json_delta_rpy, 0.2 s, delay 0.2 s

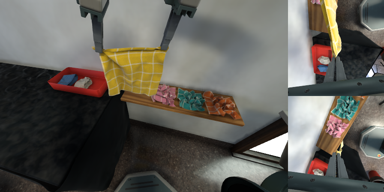R 541 -128 372, 20 17 -97, -98 3 -19, 3. L 541 117 372, 20 28 -94, -98 6 -19, 3. Base. Head -6 46. Camera 135 -9 524, 69 -7 -72, -10 -100 0

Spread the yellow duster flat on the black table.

{"right": {"grip": 0.00}, "left": {"position": {"x": -0.1, "y": -0.3, "z": 0.1}, "grip": 0.00}, "base": {"forward": 0.0, "left": 0.0, "turn_left": 0.2}}
